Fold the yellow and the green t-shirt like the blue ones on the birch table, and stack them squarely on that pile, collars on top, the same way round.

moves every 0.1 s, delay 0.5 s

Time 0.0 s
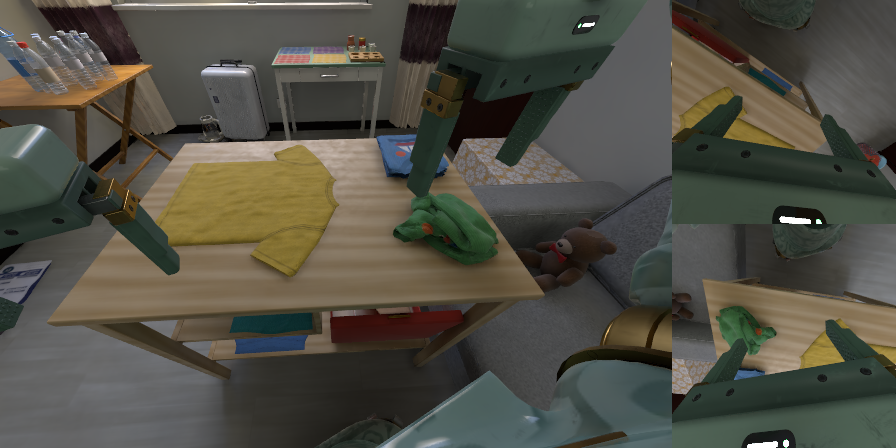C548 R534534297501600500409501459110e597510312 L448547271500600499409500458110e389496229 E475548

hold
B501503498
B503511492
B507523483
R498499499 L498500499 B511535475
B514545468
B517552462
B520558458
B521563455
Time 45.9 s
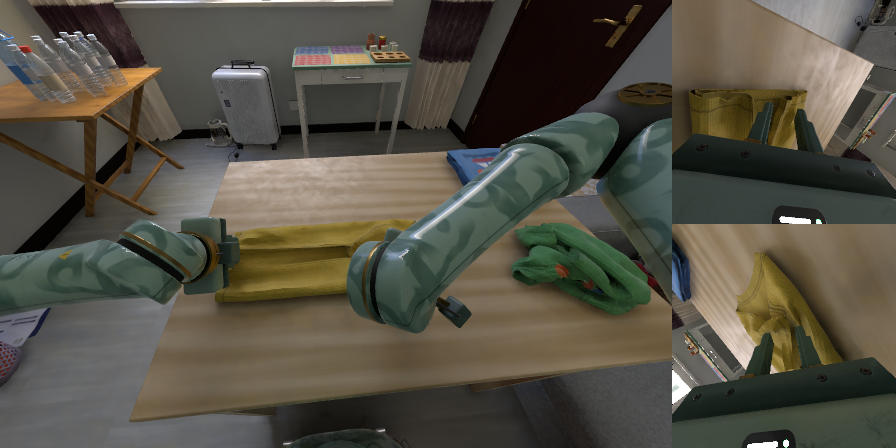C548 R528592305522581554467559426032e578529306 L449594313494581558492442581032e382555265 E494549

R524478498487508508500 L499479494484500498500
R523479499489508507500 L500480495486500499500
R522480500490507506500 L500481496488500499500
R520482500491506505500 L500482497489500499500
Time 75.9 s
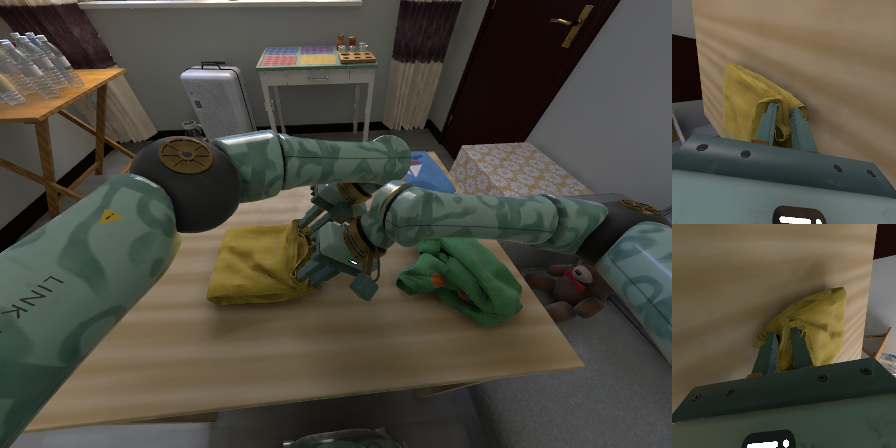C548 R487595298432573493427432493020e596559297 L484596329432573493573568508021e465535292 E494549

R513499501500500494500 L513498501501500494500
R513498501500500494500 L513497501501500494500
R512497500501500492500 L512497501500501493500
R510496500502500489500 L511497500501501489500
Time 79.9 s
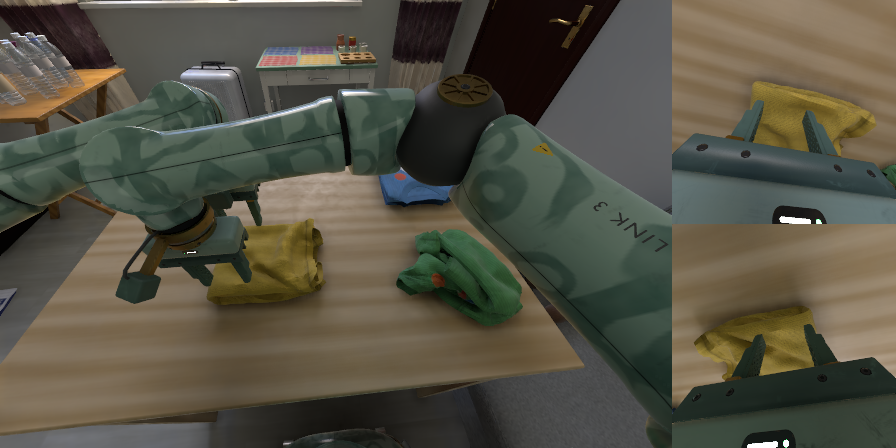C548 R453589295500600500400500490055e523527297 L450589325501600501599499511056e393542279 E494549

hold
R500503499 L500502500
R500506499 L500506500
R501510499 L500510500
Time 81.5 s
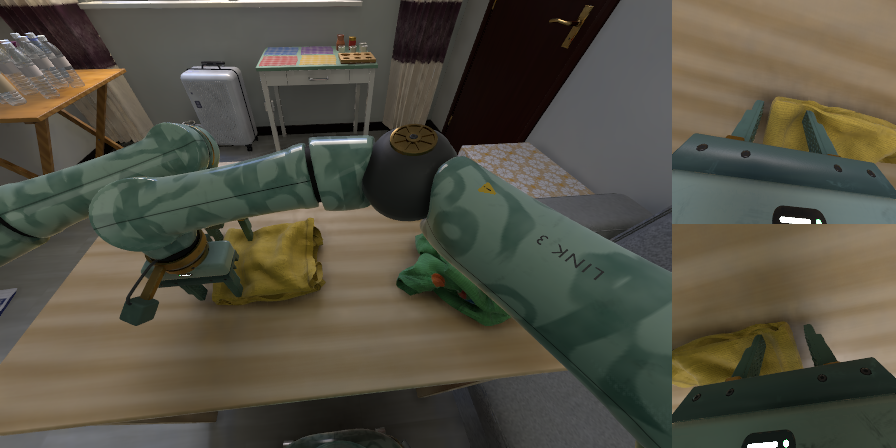C548 R448600294500600501400500490055e519534296 L444600325501600501599499511055e391549276 E494549

R500501500499500500497 L500502500499500501497
hold
R500501499500500501497 L499502500500500501497
R499501499500500501500
R499501500500500501497 L499502499500500501497
hold
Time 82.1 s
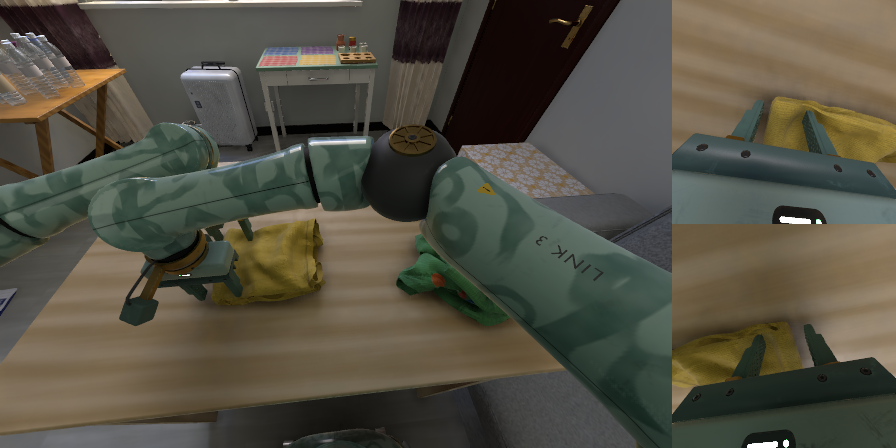C548 R448600294501600501401501490052e519534296 L445600325501600500599499511053e391549276 E494549

R500501500500500500497 L499502499500500501497
hold
R499501499500500500497 L499502500500500501497
hold
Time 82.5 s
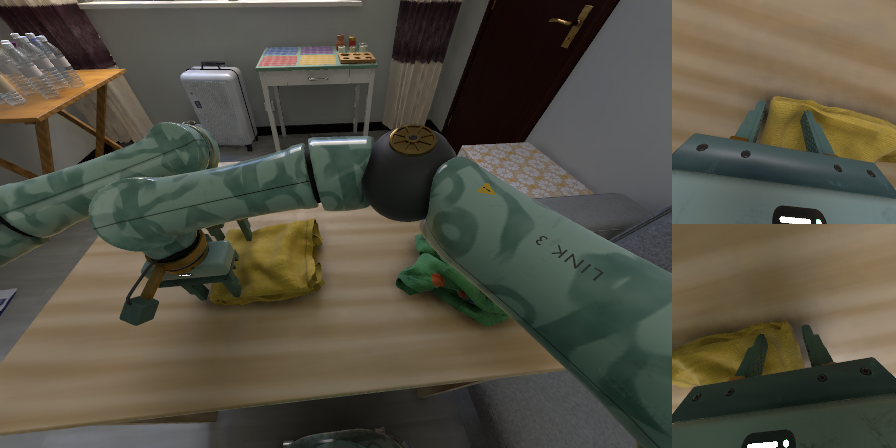C548 R448600294500600501401500490046e519534296 L445600325501600500599499511047e391549276 E494549

R499501500500500501497 L499502500500500501497
hold
R500501500499500501497 L499502499499500501497
hold
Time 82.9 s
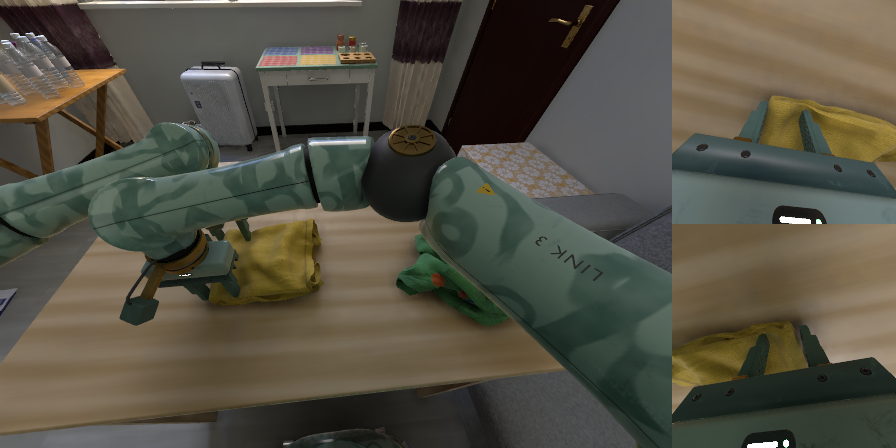C548 R448600294501600501401501490041e519534296 L445600325501600501599499511042e391549276 E494549

R499501499500500500497 L499502500500500500497
hold
R499501500500500501497 L498502499500500501497
hold
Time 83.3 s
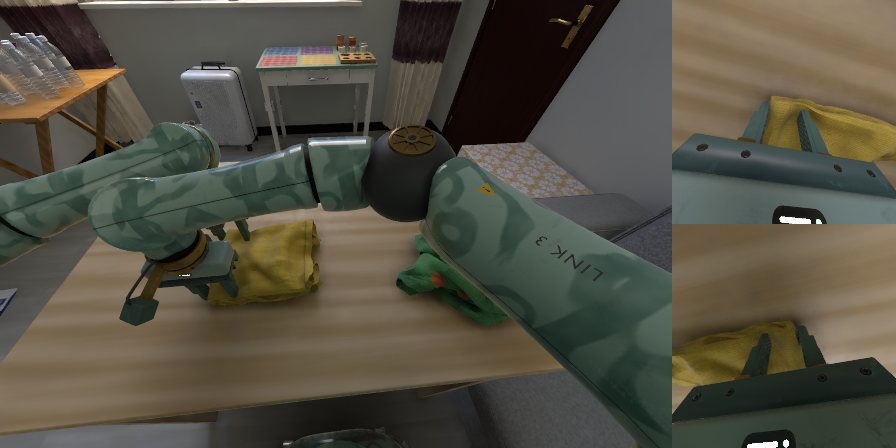C548 R448600294500600500401500490036e519534296 L445600325501600500599499511037e391549277 E494549

R500501500500500500497 L499502500500500501497
R499501499500500500500
R499501499500500500497 L499502500500500501497
hold
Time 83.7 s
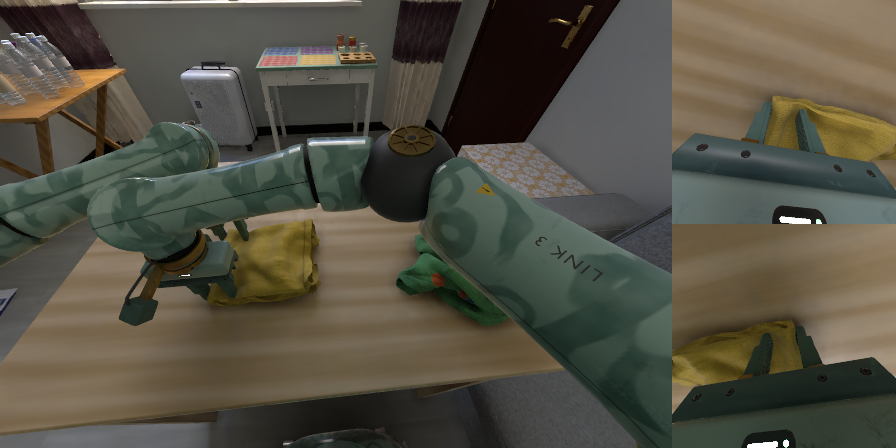C548 R448600294501600501401501490031e519534296 L445600325501600501599499511033e391550276 E494549

R500501500500500501497 L499502499500500500497
hold
R499501500500500500497 L499502500499500501497
L499502500
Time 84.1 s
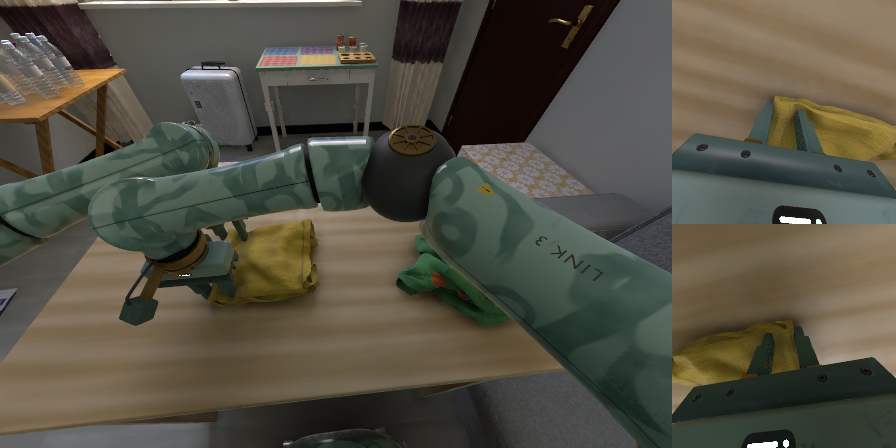C548 R448600294500600500401500490027e519534296 L445600325501600501599499511028e391549276 E494549

R500501500500500500497 L499502500500500501497
hold
R500501500500500501497 L499502499500500500497
hold
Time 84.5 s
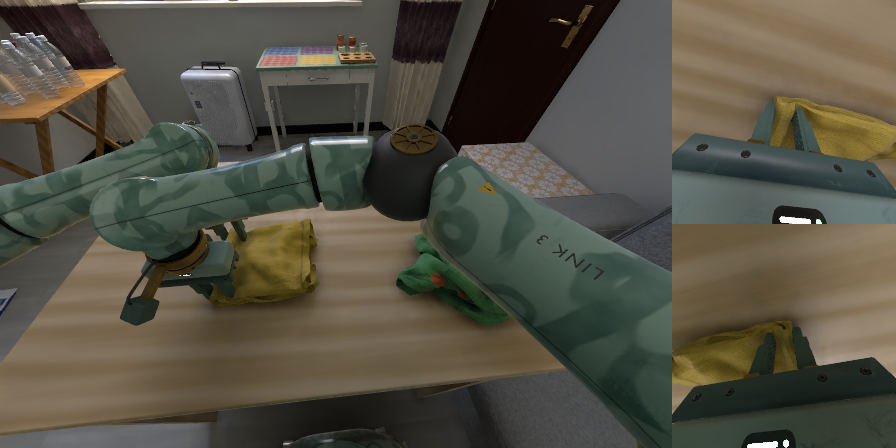C548 R448600294500600501400500490023e519534296 L445600325501600501599499511024e391549276 E494549

R500502499500500500497 L499502500500500501497
hold
R500501500500500500497 L499502500500500501497
hold
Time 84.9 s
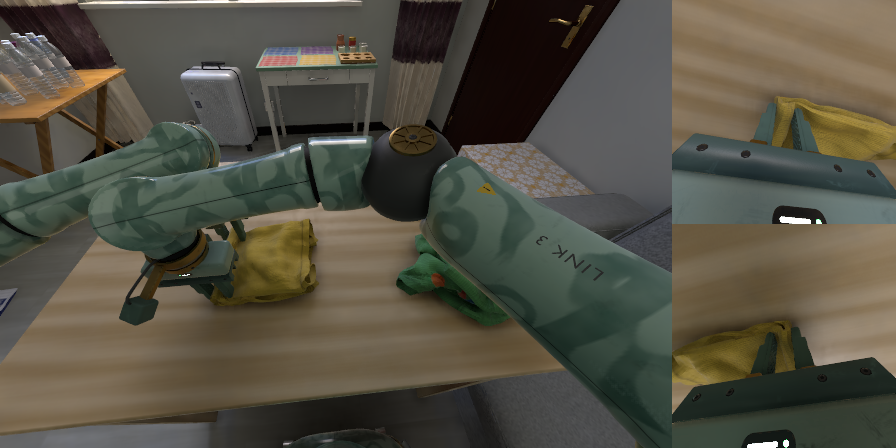C548 R448600294500600501400500490020e519534296 L445600325501600501599499511021e391549277 E494549

R500502500499500500497 L499502499500500500497
hold
R500501499500500500497 L499503500499500500497
hold
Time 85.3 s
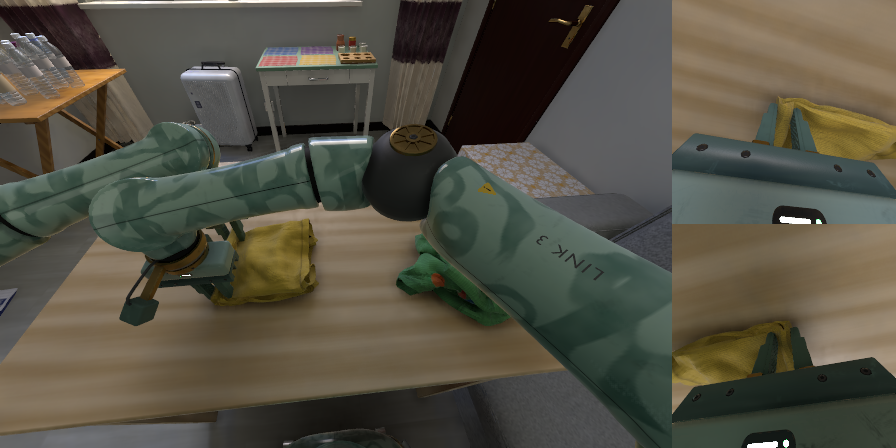C548 R448600294500600501400500490019e519534296 L444600325501600501599499511018e391549276 E494549

R500502500500500500497 L500502500500500501497
hold
R500502500500500500497 L499502499500500501497
hold
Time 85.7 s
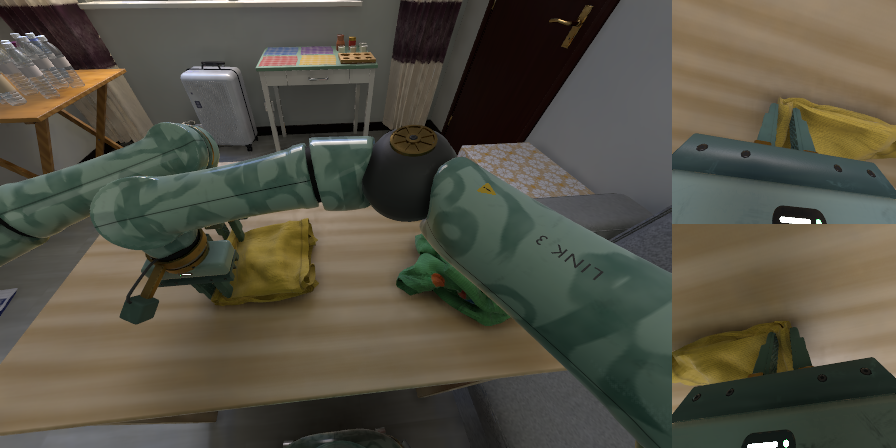C548 R448600294500600500400500490017e519534296 L444600325501600500599499511016e391549276 E494549

L499503500500500500497
hold
L499502500500500500497
hold
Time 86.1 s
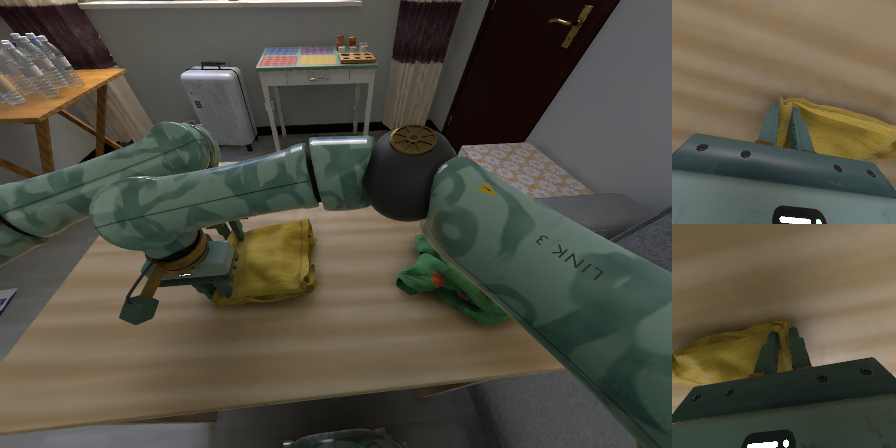C548 R448600294500600500400500490017e519534296 L445600325501600500599499511015e391549277 E494549

hold
hold
hold
hold
hold
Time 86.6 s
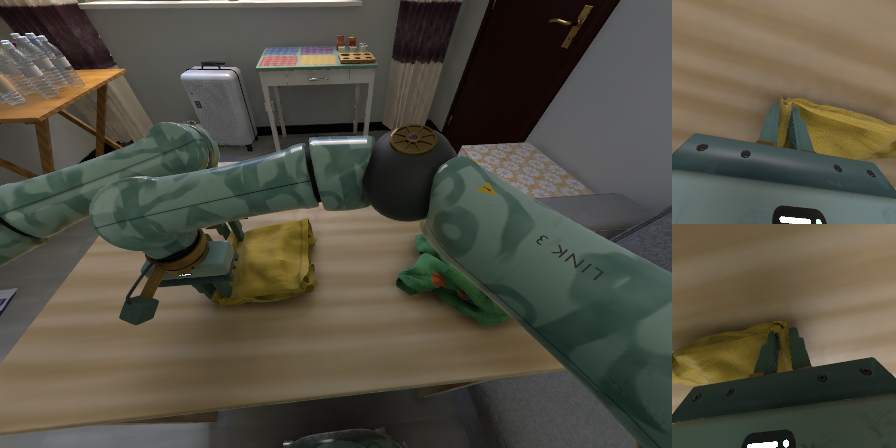C548 R448600294500600501400500490017e519534296 L445600325501600501599499511014e391549276 E494549

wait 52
R504494500500500500495 L503495500500500501495
R508486500 L508487500
R511481501500500500496 L512481501500500501497
R512479501500500500496 L512478501
R513478500 L513477501500500500497
R514477501499500499497 L514477501
R515476501 L515476501
R515475501 L516475501
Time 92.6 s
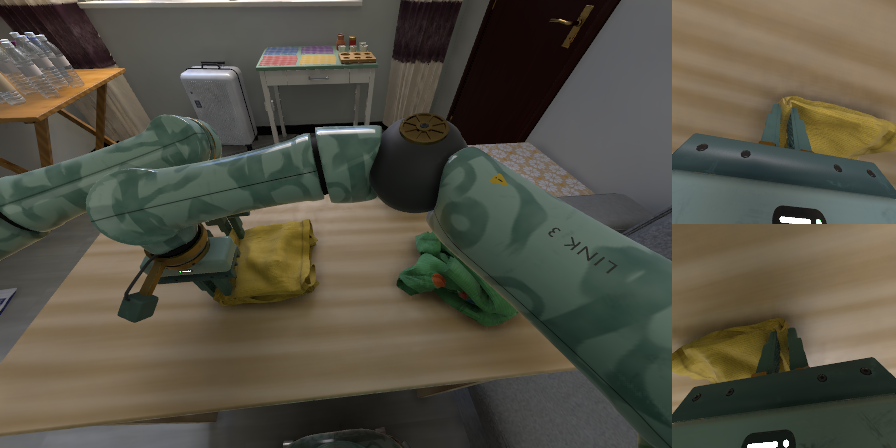C548 R450597294500600501400500490011e521532296 L447597325501600501599499511010e392548277 E494549

R517475501 L517474501
R518474501 L518474501
R520473501500499500500 L520473501500500499500
R522471502500499499500 L521471501
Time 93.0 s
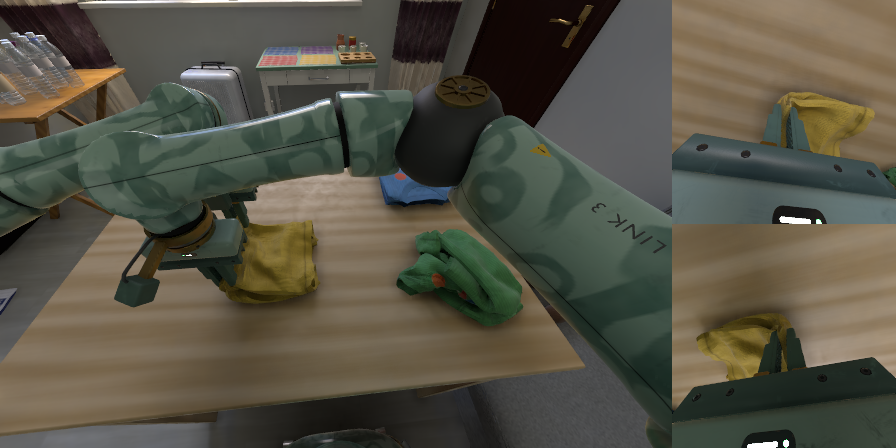C548 R455587295500600500400500490009e526525299 L452588326500600501599500511009e395542281 E494549

R526470502500498498500 L524469502500498498500
R528468503500497497500 L525468502500497497500
R529469503501496496500e520480498 L526469502500497496500
R529470503501496495500 L525469502501496495500
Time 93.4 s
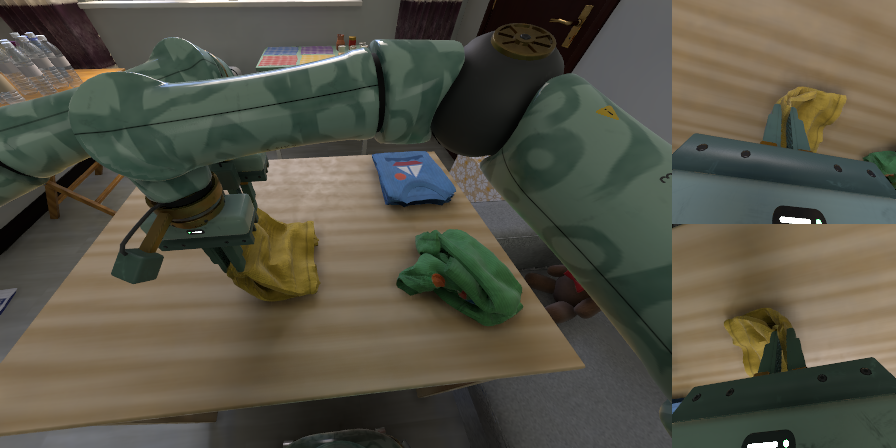C548 R462577296500600500400500490009e533518300 L459577326500600500599500511009e400534284 E494549

R527472503501495494500 L521472502501495495500
R524474503500494494500 L517474502501494495500
R520478504501493495497 L513478502501493495500
R518481505501491495500 L509481503502491495500
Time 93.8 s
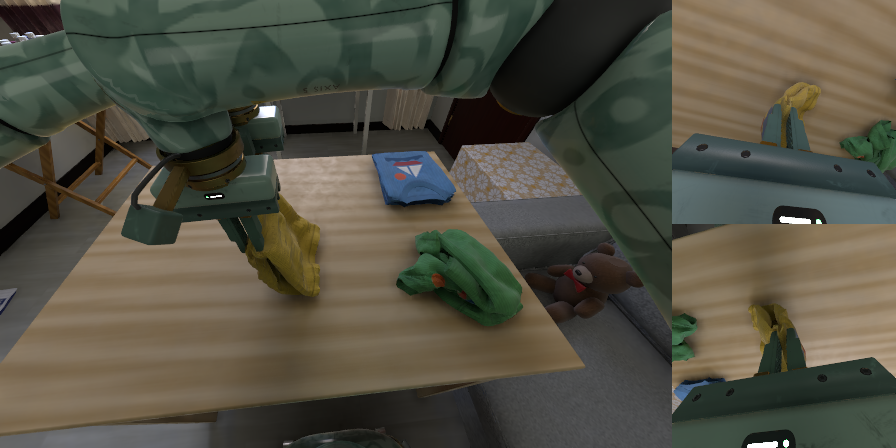C548 R475563297503600501401503486009e545507300 L470563328504600500599496514009e410523288 E494549

R518483507501489494500 L506483503502488495500
R517484509502486494500 L503484503502486495500
R516486510502484495500 L501485504502485494500
R516487511502483495500 L500487504502484494500
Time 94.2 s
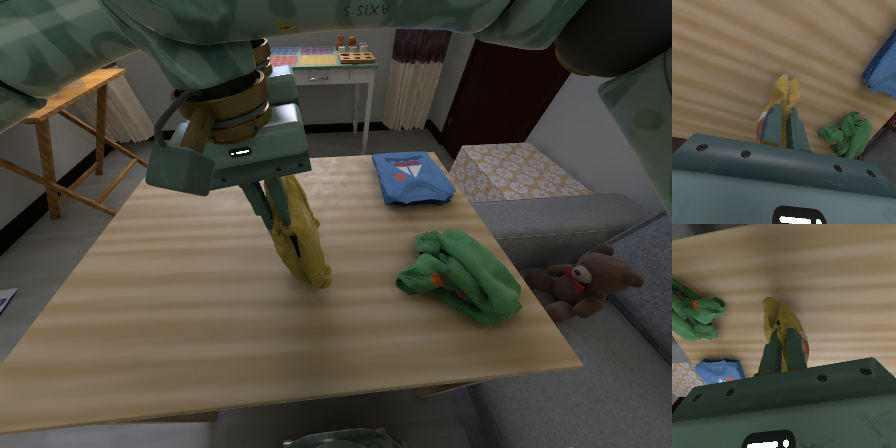C548 R484553299509600502403510479009e550501299 L477553329510599502597490521009e414518289 E494549

R514489512503483495500e507501501 L498489504503483495500
R512490512503484495500e505503502 L497489503503483496500
R511490512503484496500e506501501 L496490502503484496500
R510491513503484496500e508498499 L496491502503484496500
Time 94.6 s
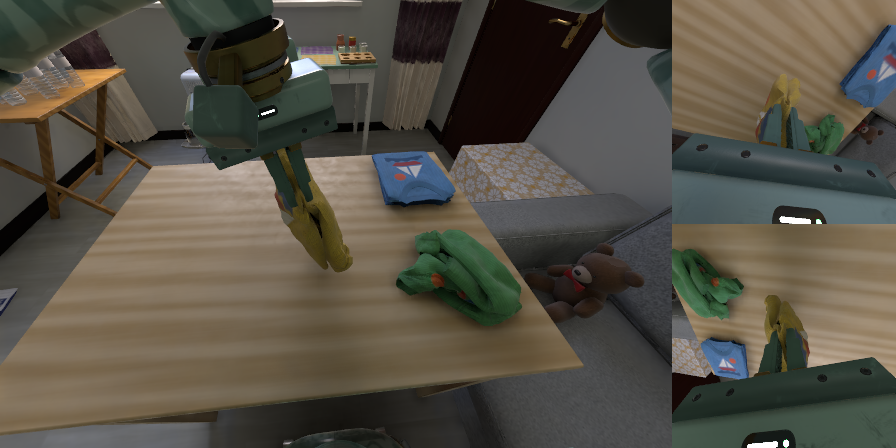C548 R491546302516599507409517463008e554496297 L479547331516598507591482537009e414514288 E494549

R508491513503485496500e506495497 L496491501503485496500
R508492513503485496500e507495497 L496491501503485497500
R507492513504485497500e508495497 L496491502503485497500
R507493513504485498500 L497492501503485497500
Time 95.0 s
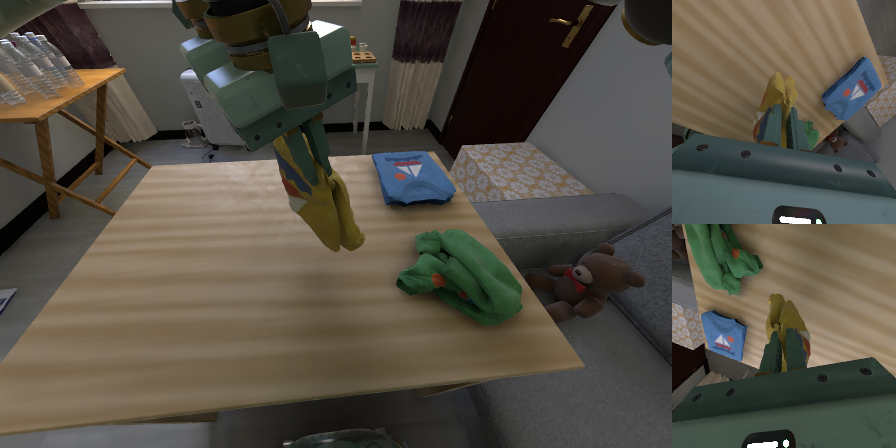C548 R497542307520597515421524443008e557496297 L479542332520597515578475557009e412511285 E494549

R507493514504485498500 L497493501503485498500
R506493515503485498500e509502501 L497493501503485498500
R505493515503486498500 L498493501503485498500
R504493514504486498500 L498494500504486498500
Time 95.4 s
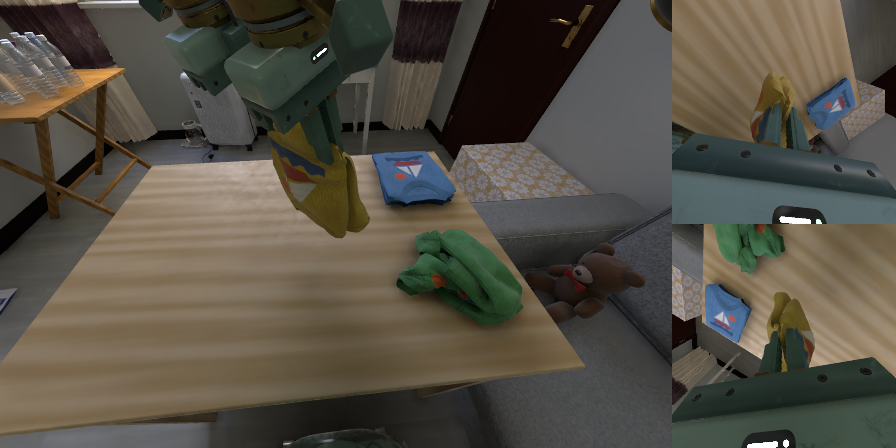C548 R501538314520595525440532427008e561494296 L477538333520595525560468573009e408508282 E494549

R504494514504486498500 L498494501504486499500
R503495514503486499500e509506503 L498495501503486499500
R503496515503487499500 L498495501503487499500
R502496514503487499500 L499495500503488499500
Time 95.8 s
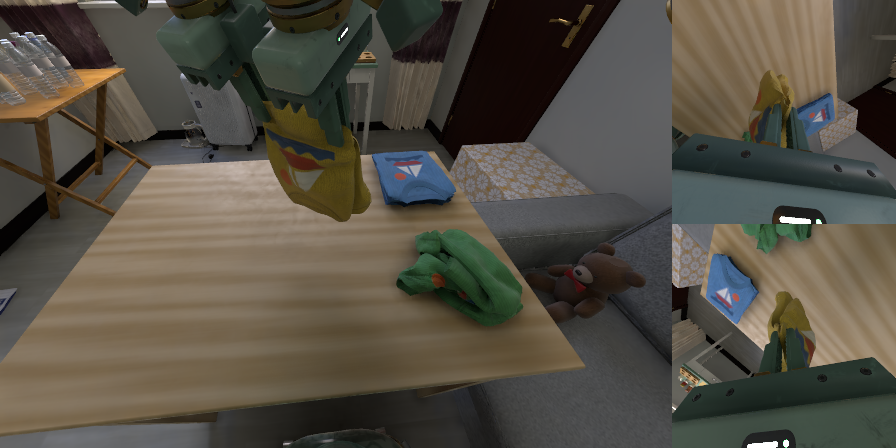C548 R503535320516593533457537417008e565495296 L475535334517593533542463583009e407504280 E494549

R502497514503487499500 L499496500502488499500
R501497514503488500500 L499497501502488500500
R501497513503488500500 L499498501502488500500
R500497512502489500500 L500497500503488500500
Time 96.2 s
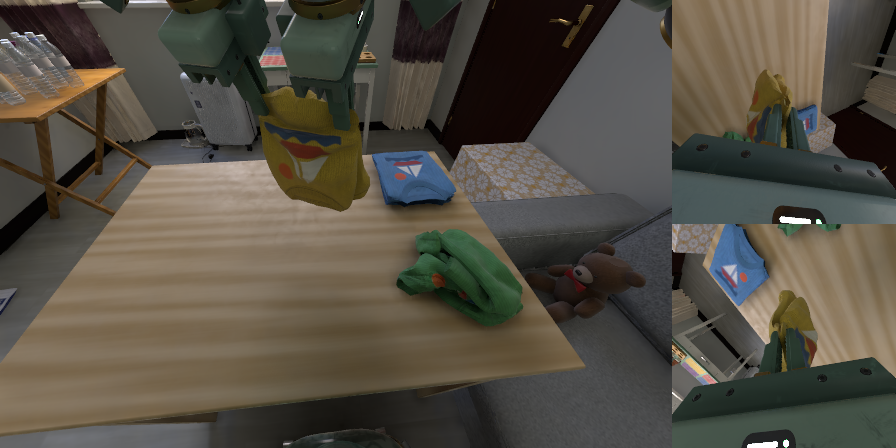C548 R504533325512591539473541413008e567498298 L475534334512591540526459587008e407501278 E494549

R500498512502489500500 L499498500502489500500
R500499512502490500500 L499498500502490500500
R499499511502490500500 L500499500502490500500
R499499510502491500500 L500498500502491500500
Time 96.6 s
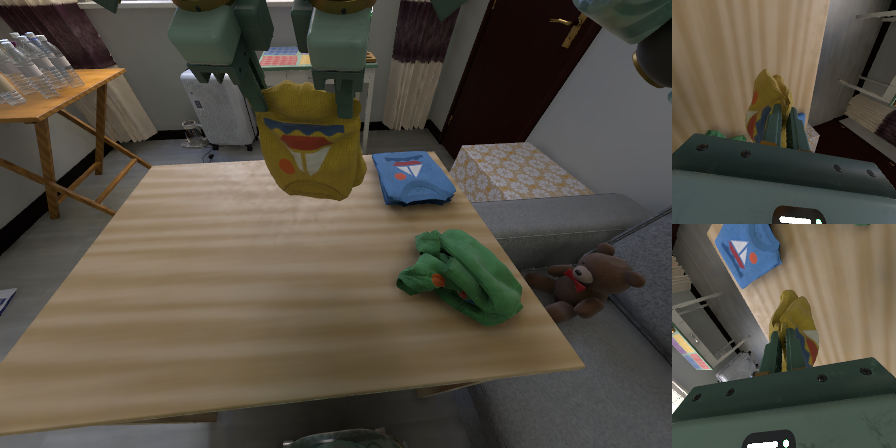C548 R505532332505590544489544411008e570504300 L474532335505590544511456589008e409498277 E494549

hold
R500499501501498500500
R499499499
hold
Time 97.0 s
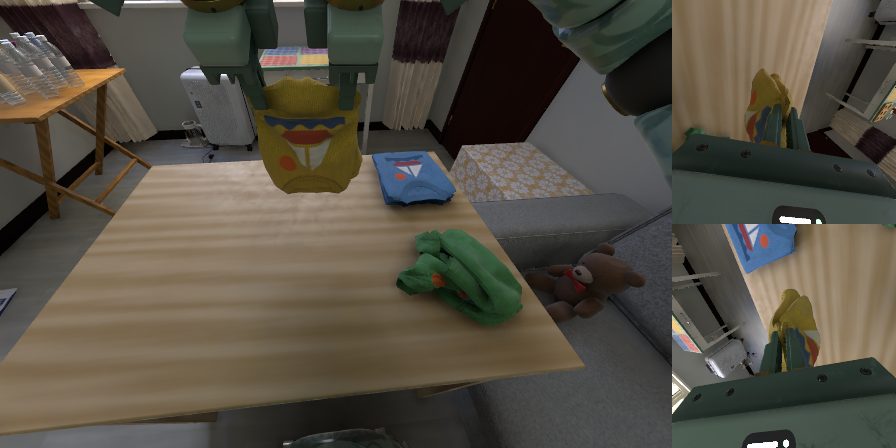C548 R505532337498588547503547412008e572510303 L474532335498588547497453588008e412494276 E494549

hold
hold
hold
hold
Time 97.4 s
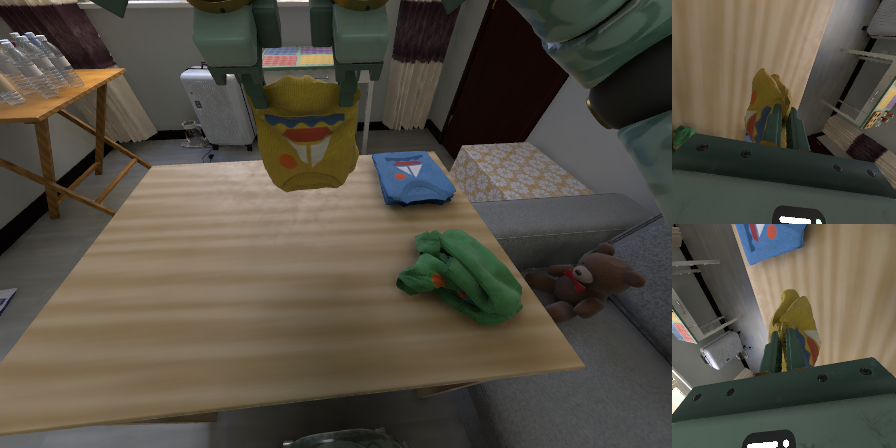C548 R505532339495588548509548413008e572514304 L474532336495588548491452587008e414492276 E494549

hold
hold
hold
hold
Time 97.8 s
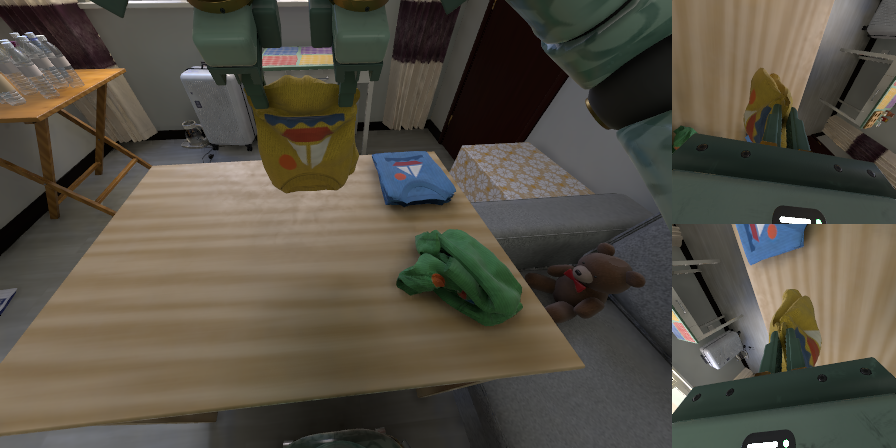C548 R505532339495588548509548413008e572514304 L474532336495588548491452587008e414492276 E494549

hold
hold
hold
hold
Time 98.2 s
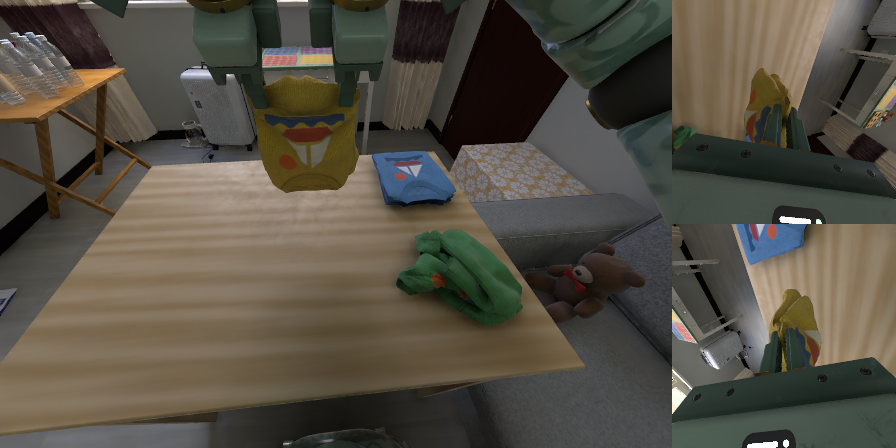C548 R505532339495588548509548413008e572514304 L474532336495588548491452587008e414492276 E494549

hold
hold
hold
hold
hold
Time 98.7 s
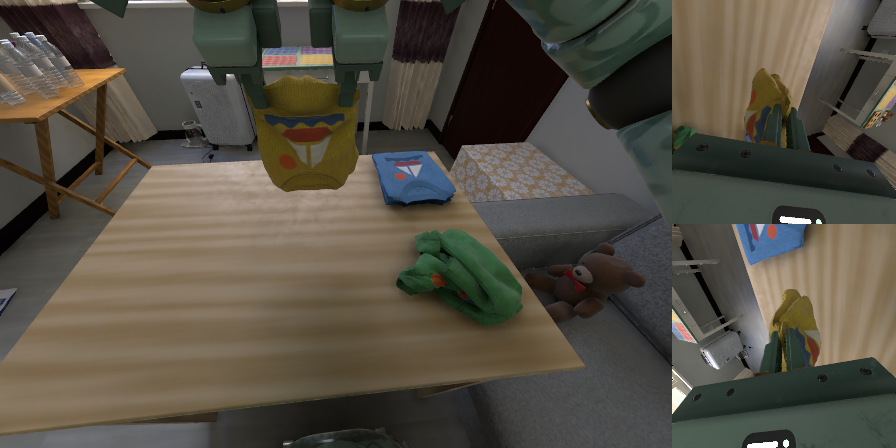C548 R505532339495588548509548413008e572514304 L474532336495588548491452587008e414492276 E494549

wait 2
B500497500
B501486500
B502471500
L504500500500499500500 B503459501
B502456501
B502464501
B501480500
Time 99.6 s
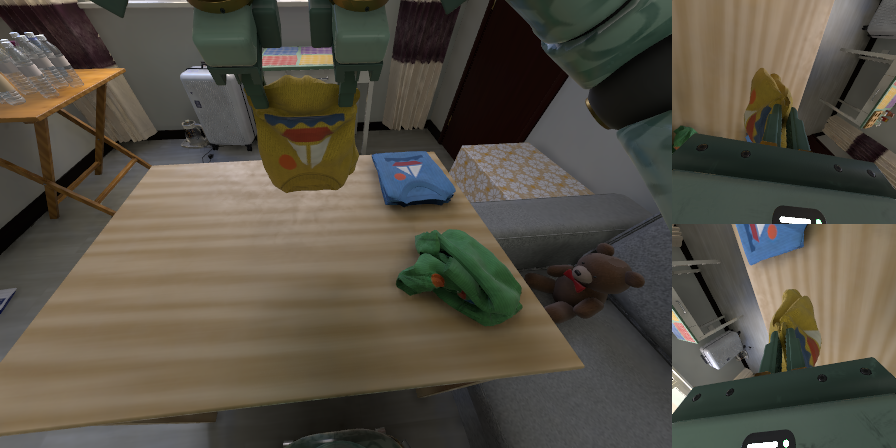C548 R505532339495588548509548413008e572514304 L474532336495588548491452587008e414492276 E494549

R497499499500500500500
B500499500
hold
B500497500
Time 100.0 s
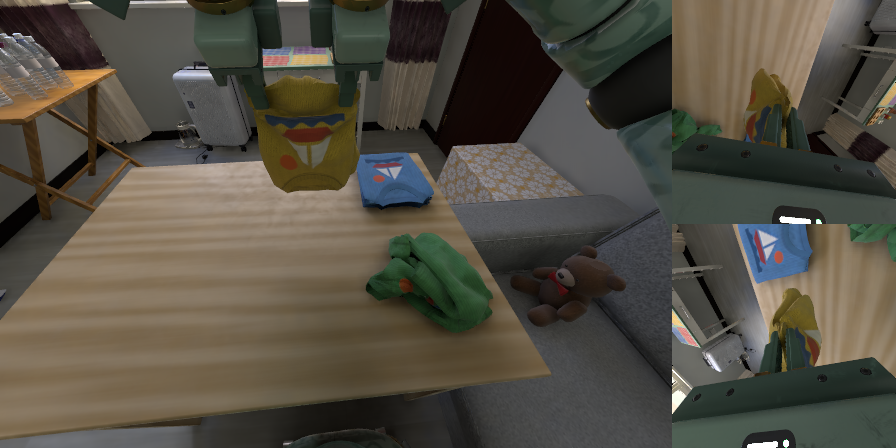C548 R505532339495588548509548413008e571514304 L474532336494588548491452587008e413492275 E494549

B500496499
B500495500
B501494500
B501493500
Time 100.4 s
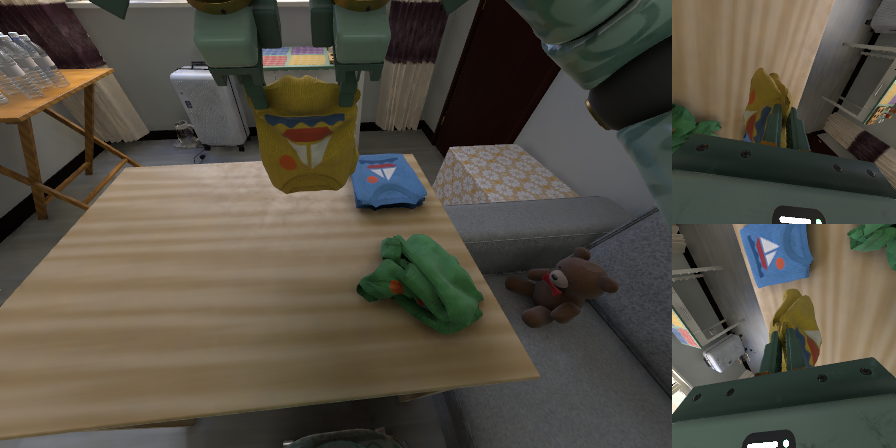C548 R505532339495588548509548413008e572514304 L474532336495588548490452587008e414492276 E494549

B500492500
B500492500
B501492501
B501491500
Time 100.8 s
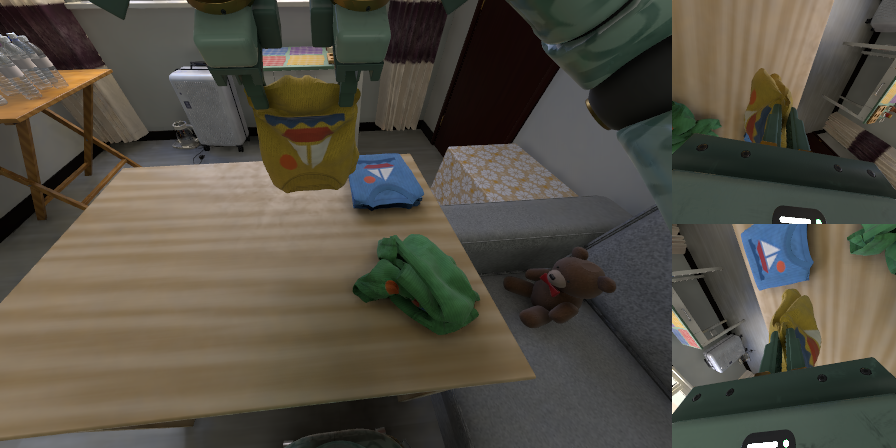C548 R505532339495588548509548413008e572514304 L474532336495588548490452587008e413492276 E494549

B500490500
B500489500
B501489500
B501489500
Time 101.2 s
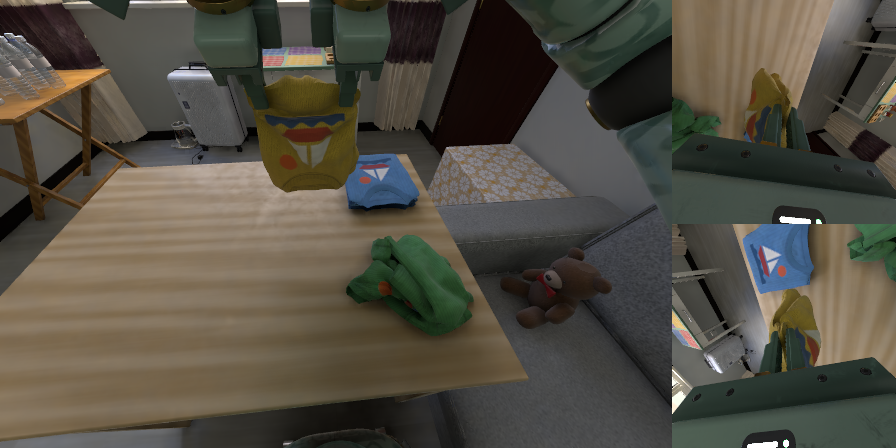C548 R505532339495588548509548413008e572514304 L474532336495588548490452587008e413492276 E494549

B501489500
B501489501
B501489500
B500489500
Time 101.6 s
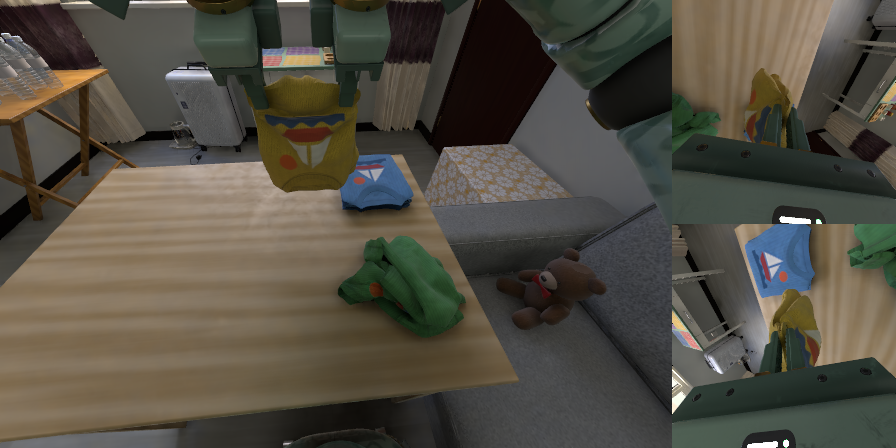C548 R505532339495588548509548413008e571514304 L474532336495588548490452587008e413492276 E494549

B500489500
B501489500
B501490500
L500499500 B501490500
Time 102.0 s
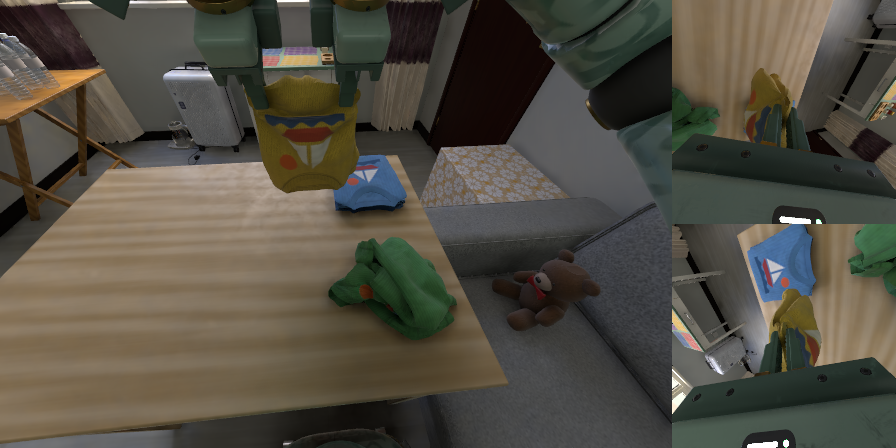C548 R505532339495588548509548413008e571514304 L474532336495588548490452587008e413492276 E494549

B500490500
B500491500
R500499499 B500492500
B501492501
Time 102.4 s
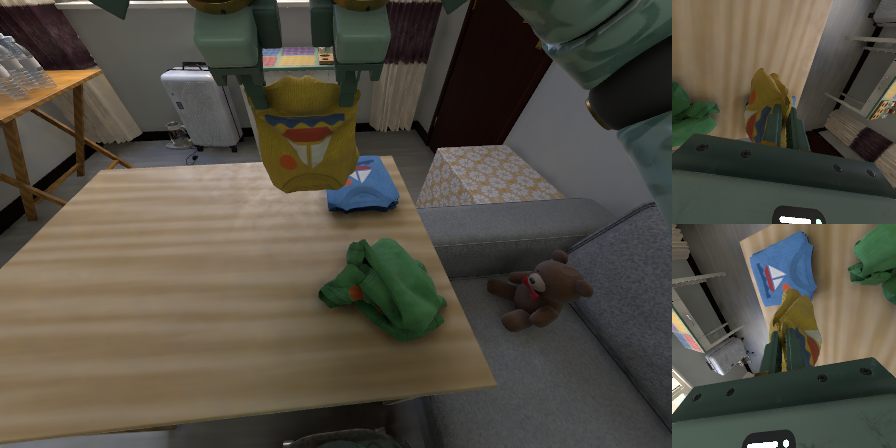C548 R505532339495588548509548413008e572514304 L474532336495588548490452587008e414492276 E494549

B501493501
B500494500
B500495499
B500495500
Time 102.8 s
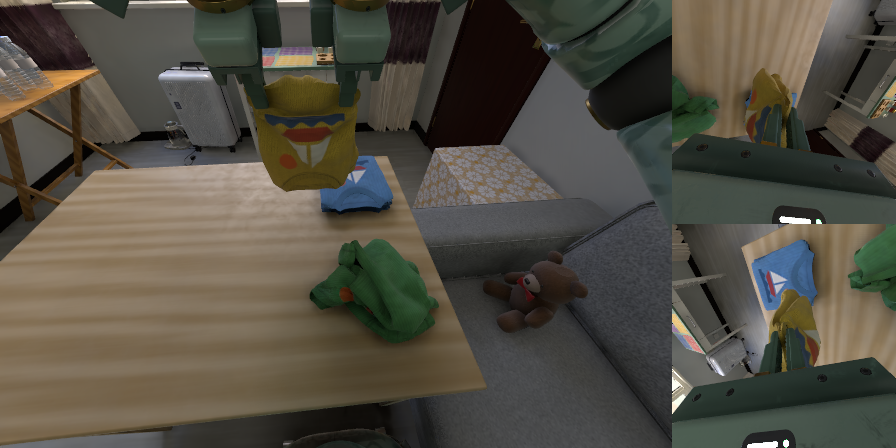C548 R505532339495588548509548413008e571514304 L474532336495588548491452587008e413492276 E494549

B500496500
hold
B500499500
hold
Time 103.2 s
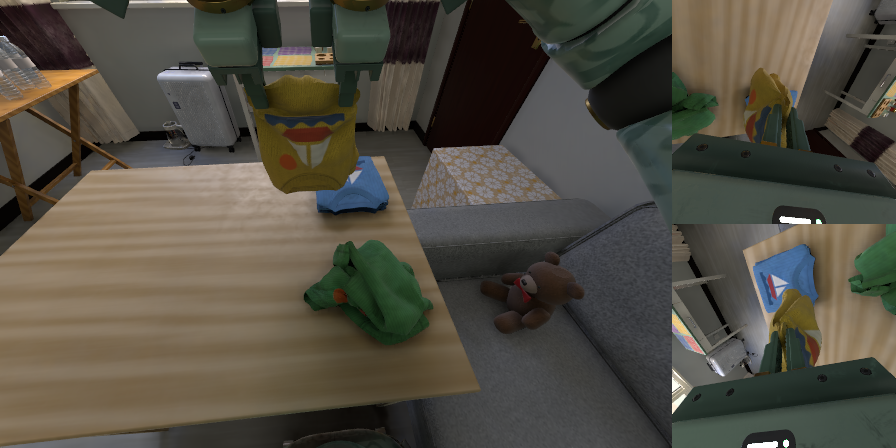C548 R505532339495588548509548413008e572514304 L474532336495588548490452587008e413492275 E494549

hold
hold
hold
hold
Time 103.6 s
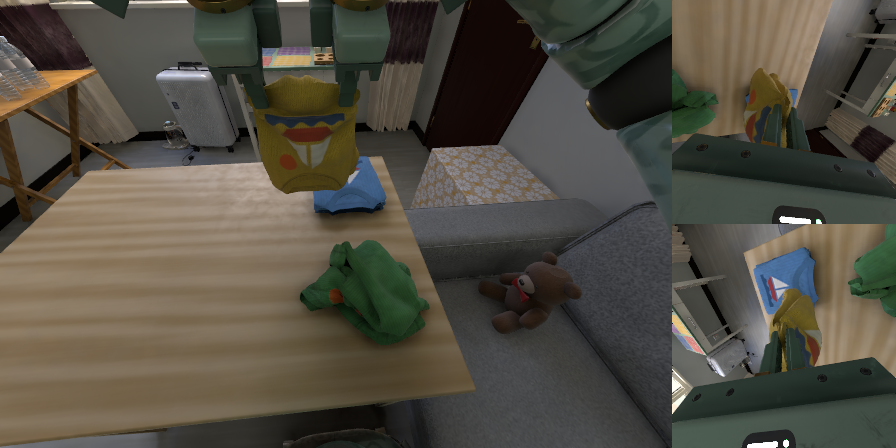C548 R505532339495588548509548413008e572514304 L474532336495588548491452587008e413492276 E494549

hold
hold
hold
hold
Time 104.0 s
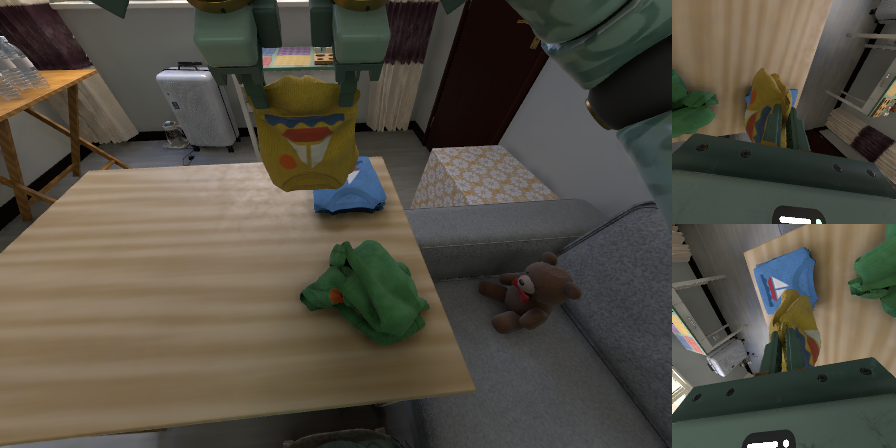C548 R505532339495588548509548413008e572514304 L474532336495588548490452587008e414492276 E494549

hold
hold
hold
hold
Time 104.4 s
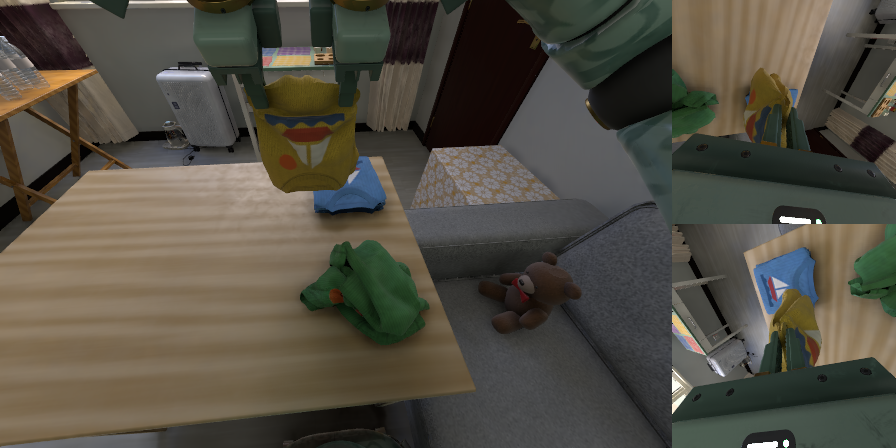C548 R505532339495588548509548413008e572514304 L474532336495588548490452587008e414492276 E494549

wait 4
R501499499 L501499499
R504500500 L505500500
R509501500500499499500 L509501500
R514502501 L514502501
R516503502 L516503502
R518504503 L519504502
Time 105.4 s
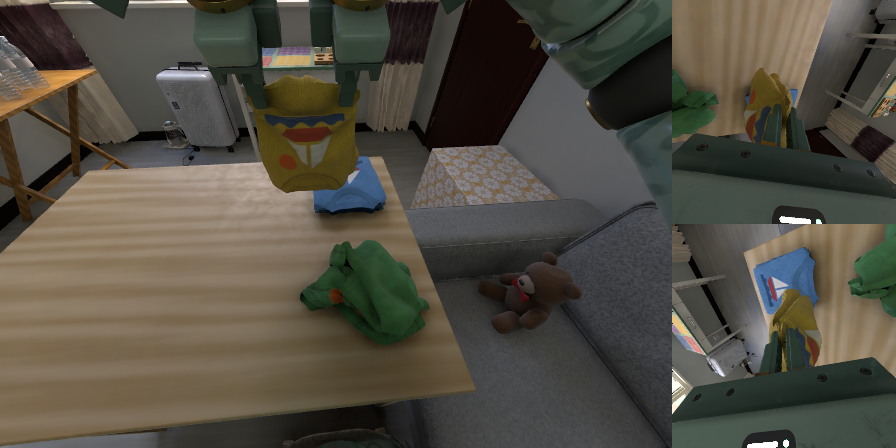C548 R505532339495588548509548413008e572514304 L474532336495588548490452587008e414492276 E494549

R520505503 L520505503
R520506503 L520507504
R520508504 L520508504
R518510505 L518509504
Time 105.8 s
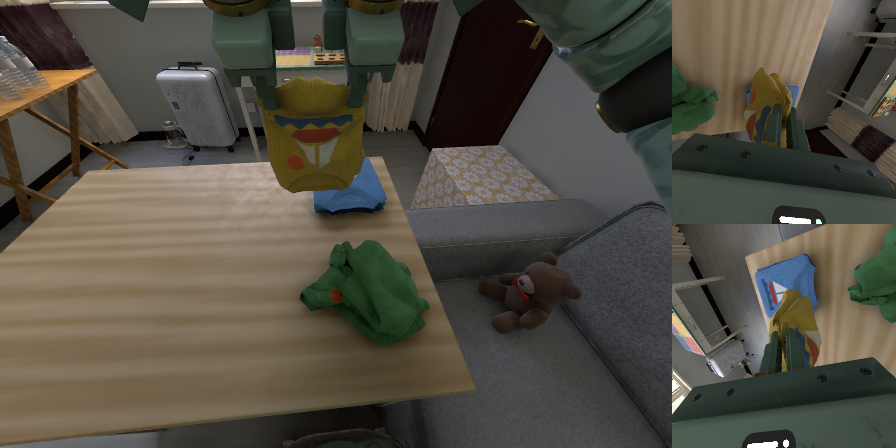C548 R510533340495588548510548413008e576515304 L479533336495588548490452587008e418492277 E494549

R516510505 L515510505
R512511505e509516500 L512512505
R509513506 L509513505
R507516507 L507515506
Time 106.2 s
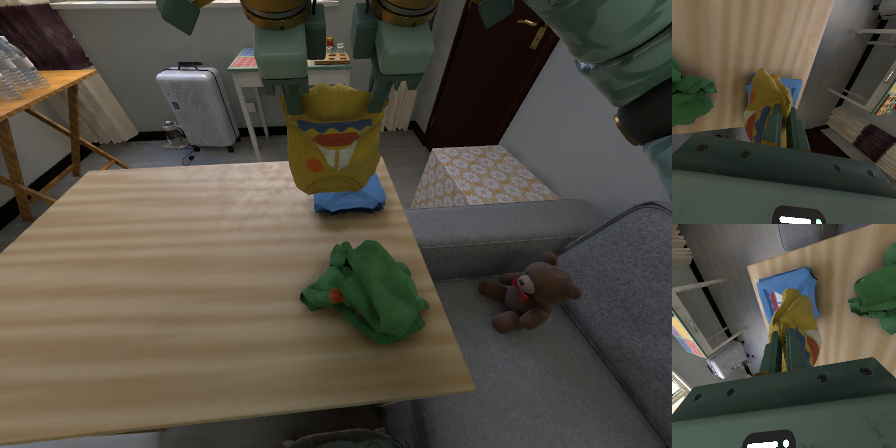C548 R518536341495588547510548413008e584519303 L487536338494588548490452587008e425493280 E494549

R505517507 L505517507
R503517508 L503517508
R501516509 L502516509
R500515510501500500500 L500515510
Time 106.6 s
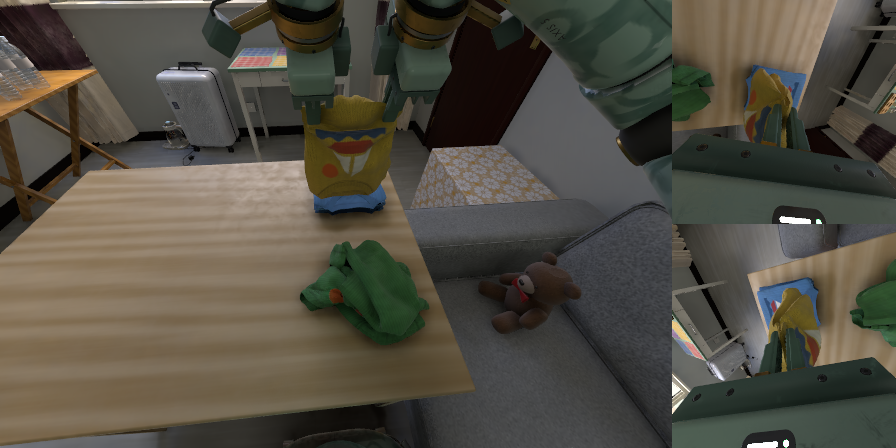C548 R523541344495588547510548413008e588526303 L492541341494588548490452587008e430496283 E494549

R499515512 L499515512
R498514513501500500500 L498513513501500500500
R498512514501500500500 L498512514502500500500
R498510514502500501500 L498510514502500500500
